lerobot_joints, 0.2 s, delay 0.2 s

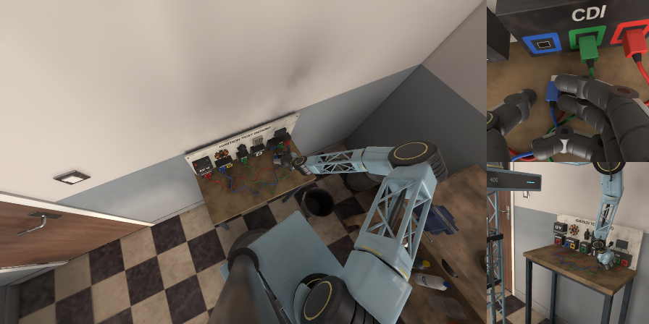R joints -13 89 34 100 -6 -21 35, 475 552 17, 8 61 -79, 95 -29 -13, 29, tips 0 -55 176, 30 -7 164, 0 -4 167, -30 -25 125. Torso joints 854. Base. Head 56 66. Camera -27 253 1132, 23 34 -91, 83 -56 0
{"j1.pos": -13.4, "j2.pos": 88.7, "j3.pos": 33.8, "j4.pos": 99.9, "j5.pos": -5.9, "j6.pos": -21.5, "j7.pos": 35.3, "grip.pos": 19, "thumb_x.pos": 0.0, "thumb_y.pos": -55.4, "thumb_z.pos": 175.6, "index_x.pos": 30.3, "index_y.pos": -7.3, "index_z.pos": 164.3, "middle_x.pos": 0.0, "middle_y.pos": -3.6, "middle_z.pos": 167.0, "ring_x.pos": -30.3, "ring_y.pos": -25.4, "ring_z.pos": 124.9, "t1.pos": 854.3, "forward.pos": 0.0, "left.pos": 0.0, "turn_left.pos": 0.0, "pan.pos": 56.3, "tilt.pos": 66.1}

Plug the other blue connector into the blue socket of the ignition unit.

{"j1.pos": -13.4, "j2.pos": 88.9, "j3.pos": 33.8, "j4.pos": 99.7, "j5.pos": -5.9, "j6.pos": -21.2, "j7.pos": 35.3, "grip.pos": 8, "thumb_x.pos": 0.0, "thumb_y.pos": -36.4, "thumb_z.pos": 175.6, "index_x.pos": 30.3, "index_y.pos": -5.5, "index_z.pos": 164.8, "middle_x.pos": 0.0, "middle_y.pos": -3.6, "middle_z.pos": 166.8, "ring_x.pos": -30.3, "ring_y.pos": -25.3, "ring_z.pos": 125.2, "t1.pos": 854.2, "forward.pos": 0.0, "left.pos": 0.0, "turn_left.pos": 0.0, "pan.pos": 56.2, "tilt.pos": 66.1}
